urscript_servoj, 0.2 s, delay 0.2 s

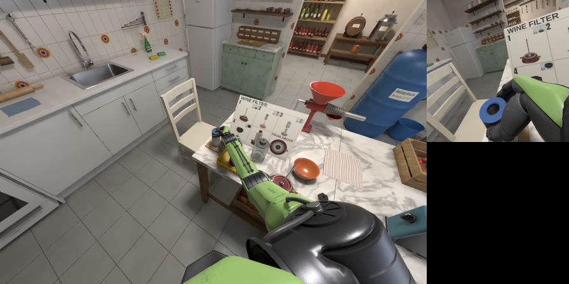R joints 30 17 52 -26 81, 719 -352 915, 68 34 -64, 44 -90 0, 47, tips 15 15 124, 24 77 125, 6 78 125, -10 40 64. Torso joints 812. Base. Camera 121 -35 1566, 61 -30 -74, -44 -90 0
servoj([0.5270, 0.3021, 0.9094, -0.4502, 1.4107])
rq_move(130)
set_thumb([0.015, 0.015, 0.124])
set_index([0.024, 0.077, 0.125])
set_middle([0.006, 0.078, 0.125])
set_ring([-0.010, 0.040, 0.064])
set_torso([0.812])
set_base([0.000, 0.000, 0.0000])

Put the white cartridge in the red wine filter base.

servoj([0.5126, 0.3079, 0.9707, -0.4970, 1.4174])
rq_move(170)
set_thumb([0.018, 0.045, 0.117])
set_index([0.023, 0.062, 0.123])
set_middle([0.005, 0.063, 0.121])
set_ring([-0.010, 0.040, 0.059])
set_base([0.000, 0.000, -0.0001])
